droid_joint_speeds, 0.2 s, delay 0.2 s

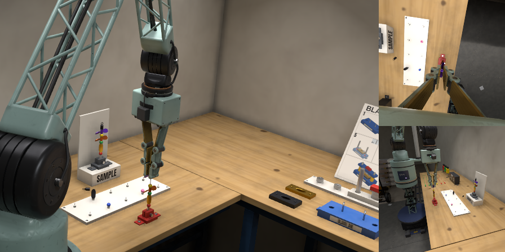R joints -23 42 112 -1 26 24, 692 281 167, 1 0 -100, 0 -100 0, 7. Torso joints 241. Base. Camera -582 -853 940, 74 58 -34, 64 -76 9

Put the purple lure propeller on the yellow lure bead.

[0.00, 0.00, 0.00, 0.00, 0.00, 0.00, 1.00, 0.000, 0.000, 0.000, 0.00]
